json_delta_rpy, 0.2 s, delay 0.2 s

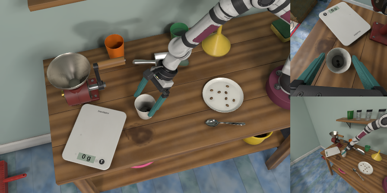R 349 -410 77, 50 -25 -83, -45 -89 0, 80. Camera 779 -99 1040, -41 -29 -87, -52 86 -4

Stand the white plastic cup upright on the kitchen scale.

{"arm": {"position": {"x": 2.4, "y": -1.1, "z": -5.4}}}
